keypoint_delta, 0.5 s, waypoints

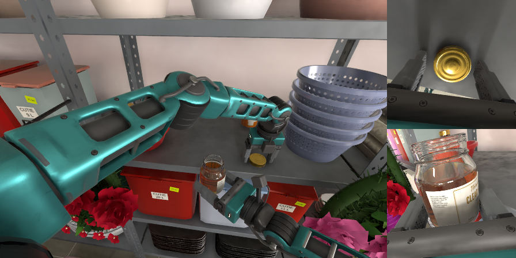R 43 399 335, -71 1 70, 70 0 71, 72. L 228 432 454, 1 99 14, 100 0 -3, 77. Camera 1355, 0 56 83, 100 0 0

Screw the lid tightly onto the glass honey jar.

R500499500507500507493500493 L500499500488500500512500500
